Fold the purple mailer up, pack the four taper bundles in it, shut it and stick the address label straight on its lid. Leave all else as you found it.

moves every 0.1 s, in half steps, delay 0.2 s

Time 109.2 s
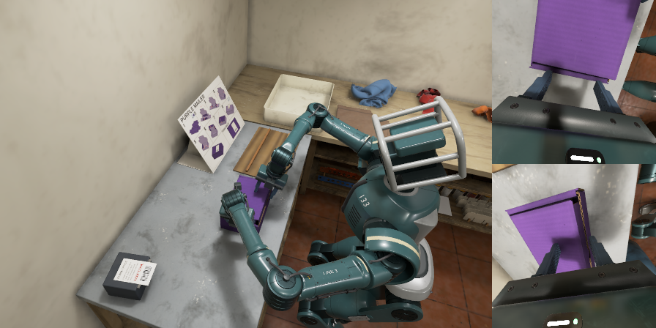C544 R525736454481598506594520471055e577680515 L500734422510594533596500471080e527685336

R505522497493500481500 L383464412492486546500
R503520499 L377476412490484549500
L379484413492484550500e518496462
L388494418494486546500e517500466
L396500425493488542500
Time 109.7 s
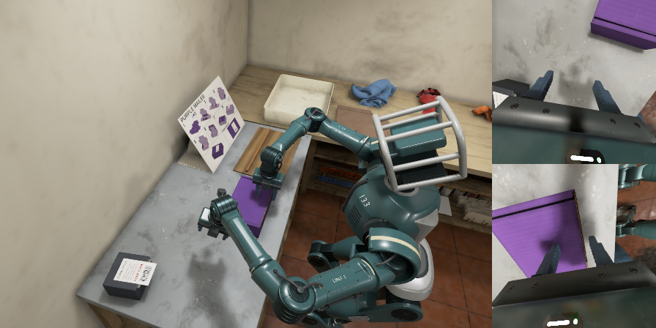C544 R527739454499600500595501470055e574684513 L474722401474593527593532480076e531680326

L403502429494488538500
L408506433495488536500
L411510432494488538500
L411516432494490538500
L425516445496492532500
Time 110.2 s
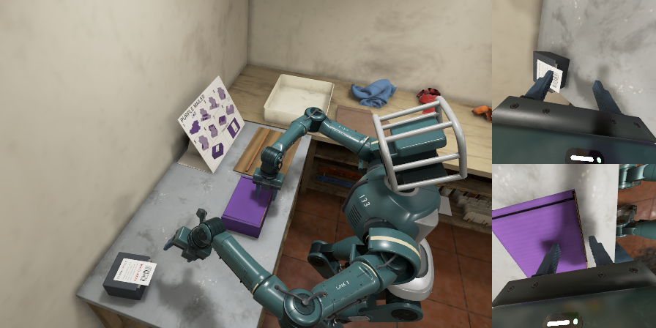C544 R527739454498600500595502470055e575684513 L448722381441579517578562488076e534682320

L457510470498494518500
L486502491
L497500501499500502500
hold
hold
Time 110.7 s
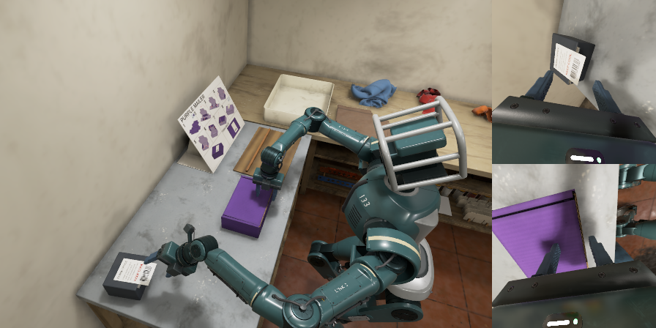C544 R527739454498600500595502470055e575684513 L436724371427567511566574490076e535686318

hold
L500502500
L499504502
hold
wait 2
L472516504
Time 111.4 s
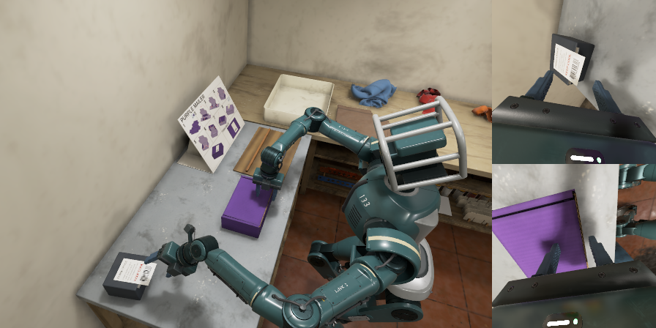C544 R527739454498600500595502470055e575684513 L436725372426567511566574490076e535686318

L445532508
L444540510501502498500
L460532506500502500460
L478520503500500500460
L491508503500500500460
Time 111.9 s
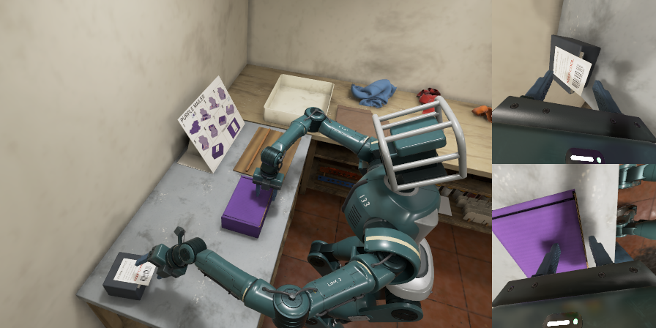C544 R527739454498600500595502470055e575684513 L427731373427567512566574489076e531689325

L498502499500500500460
L500502500500500500460
L498500499500500500460
L494498500499500502460
hold
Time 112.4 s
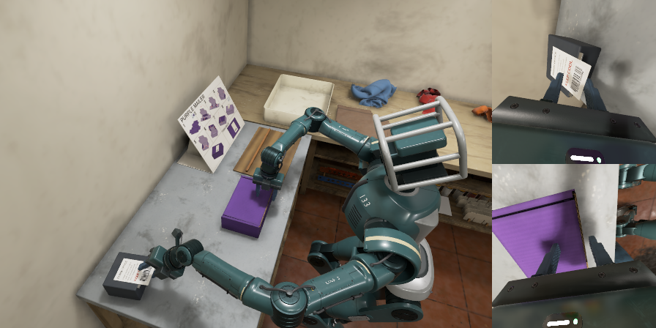C544 R527739454498600500595502470055e575684513 L426733373427568511567574489036e530690328

hold
hold
hold
hold
R502506501499500496473 L499500502500500500500e499492502
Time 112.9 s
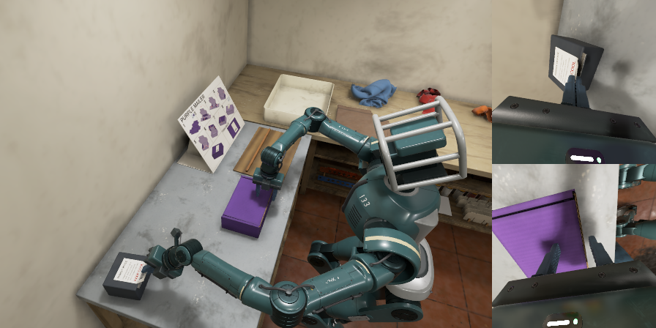C544 R527739454498600500595502470055e575684513 L424732373426567511566575489000e529690328

R502482501 L493484502501500504500
R499456502 L487464502503500511500
R488436511e504464495 L482444503503502516500
R481436521 L489440503502500513500
R471444533500502500500 L514434496
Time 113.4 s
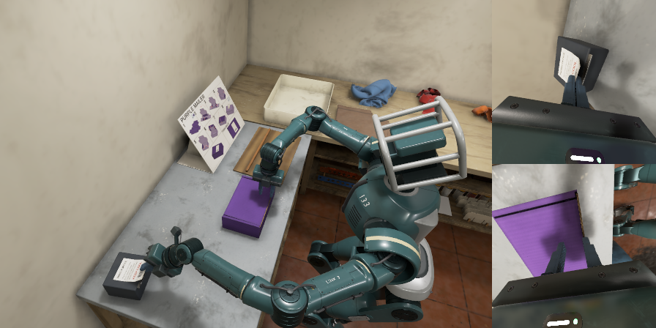C544 R527733454500600500596500470028e575682512 L423727373423563512562578490000e530689327

R464452541 L543428491501500504500
R458462545500502500500 L579442490
R456470547500502500500 L606464498
R453478550500504500500 L619484521500502500500
R456484547 L618494544500506500500
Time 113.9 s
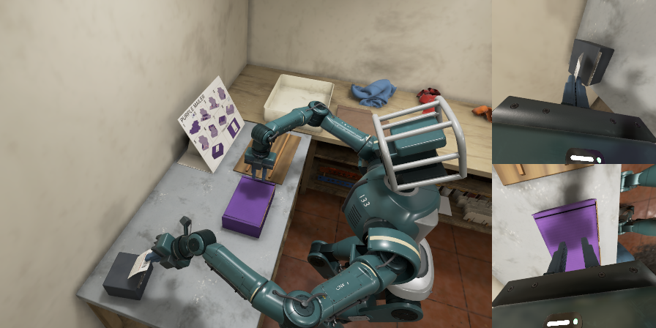C544 R518720464500600499595500469028e575676511 L434711372420559513558581490000e535683319

R471492531 L613500561502508501500e520494477
L612502571501510503500e512490487
L605502578501510503500
L602502583500510500500
L600500589500510500500
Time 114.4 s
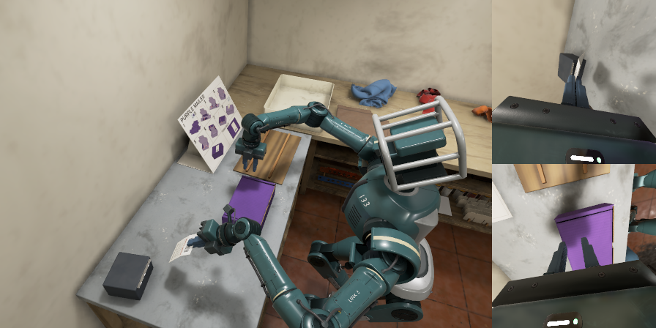C544 R510717472500600499595500468028e574675509 L464710386420557518555582487000e543682309

L597500592499510502500
L592500594501510503500e465474562
L587502597502508501500
L578500598
L571502598500502500500
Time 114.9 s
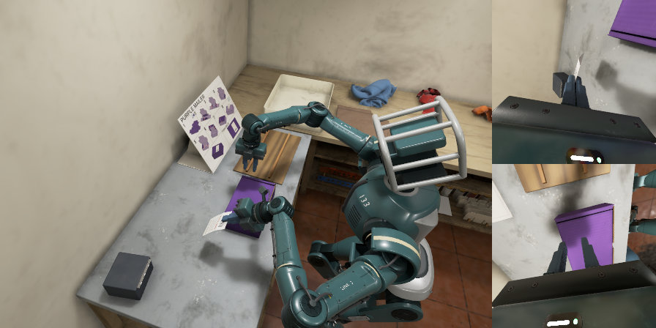C544 R510718471500600500595500468028e574675509 L489710409421556525553583483000e536678318

L561502593
L548506585500502500500e480482603
R500500500 L538508584
L534508584
L530510585
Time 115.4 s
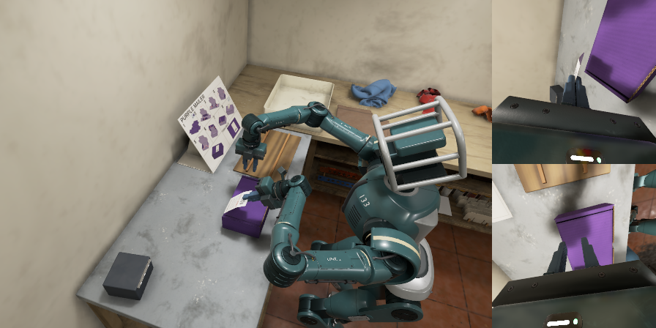C544 R510718471500600500595500468028e574675509 L506711433422556527553583482000e527672344

L526510584
L515508553
L507502519
L500498500501500503500
hold
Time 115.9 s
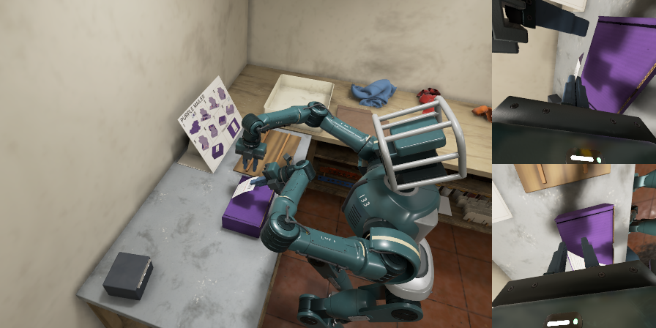C544 R510718472500600500595500468028e574675509 L512714451422557527554582482000e527672367

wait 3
L501500498
R501500498
L499500497
hold
hold
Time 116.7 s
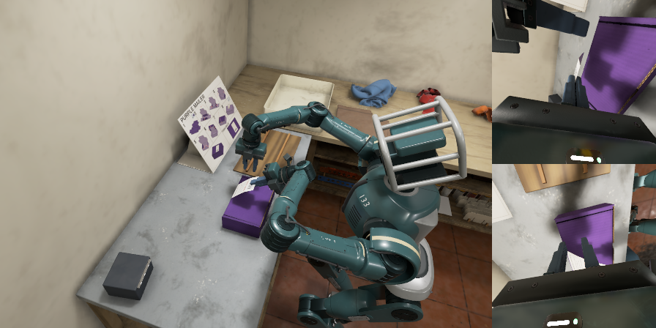C544 R510718471500600500595500468028e574675509 L512713451421556527553583482000e527672367

hold
L509518499
R498502493 L513536498
R491516462 L515548499
R483530427 L513548498
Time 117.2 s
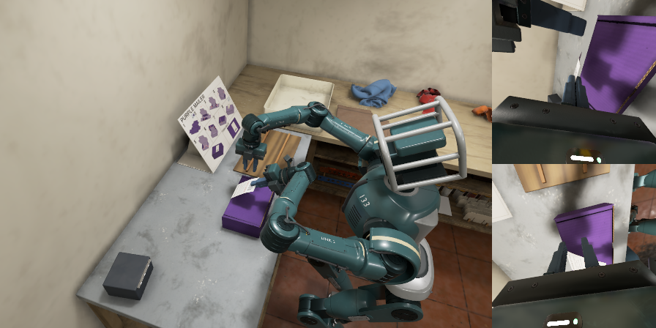C544 R510718471500600500595500468028e574675509 L513716451421556527553583482000e526673367

R480548418 L516546495
R482562425 L520544492
R487568448501500498500 L519544493
R490566465499500497500 L516544495
R495556484499500497500 L509528497
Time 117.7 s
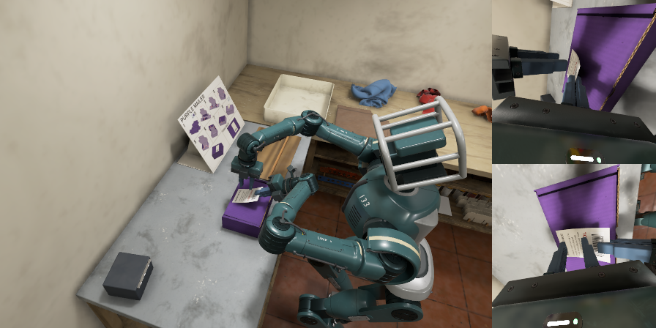C544 R506729454500600500595500468028e568679500 L517728449421556527553583482000e525679370

R499544496499500497500 L504512499500500500514
R501522498 L500500500
hold
hold
R500512500500500500500 L504496499
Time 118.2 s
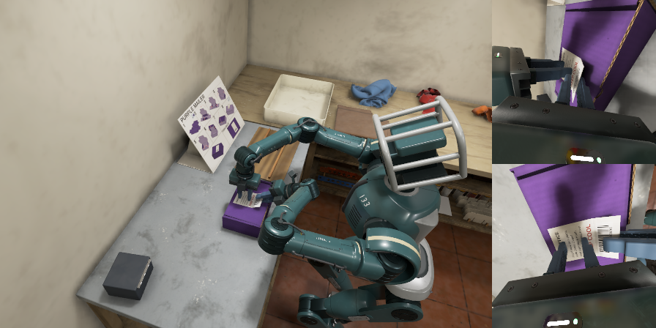C544 R506738451502600499595498468028e565685496 L519733449421556527553583482014e525682372

R500512500502500507500 L516488495
R500512500506500514500 L530478486499500497516
R501512498505500512500 L527472467498500493500e501474477
R503510499 L512470443495500488538
R507496498 L486476420493500481500
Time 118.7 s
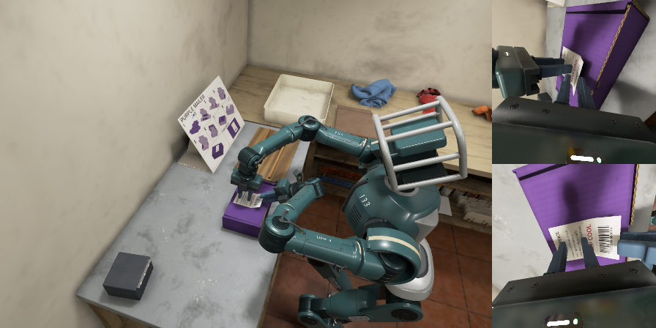C544 R506738451495600502594506468028e566684498 L523730447422557527554582481018e525681372

R516480495499500502500 L465482407490500474500
R528478490 L455484406489498469500
R538488487 L451482409489498467500
R535504488 L450482408488500467500
R526512491 L448480406488500465500
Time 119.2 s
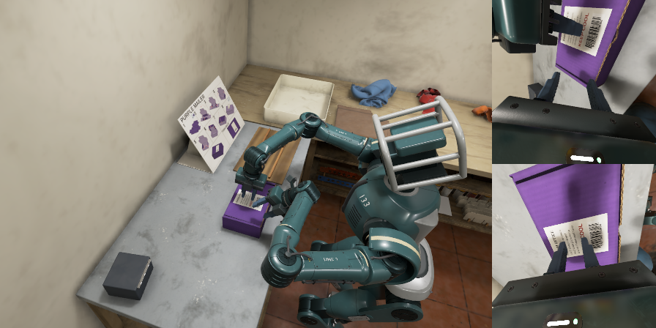C544 R510735450493600502594507467028e568682501 L517724425435573522569568476052e526676346

R512520495 L450482408486500464500
R505524497 L452482413488500465500
R503516499 L471488447492500479500
R502504501501500498536 L490496480496500492500
R502480501
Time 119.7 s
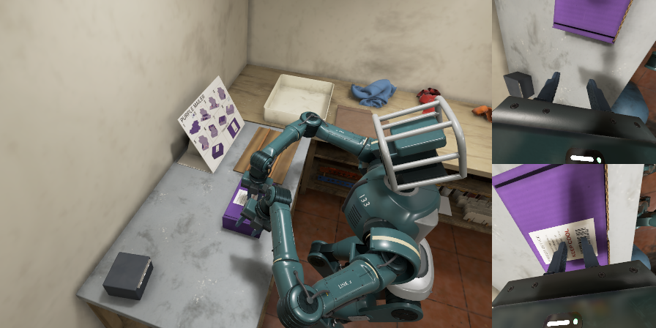C544 R514738448493600502594507467027e569683503 L504718402461591514586542471052e535678321

R504450506499500496500
R512426527497500495500
R524422556498500493500
R538438579498500493500e545468556
R544454592
